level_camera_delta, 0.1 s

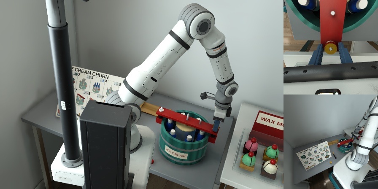R 399 898 999, 0 100 0, 31 0 95, 36. Base. Camera 1852, 4 59 80, 100 -6 0

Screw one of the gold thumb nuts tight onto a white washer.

R500500500500480500500
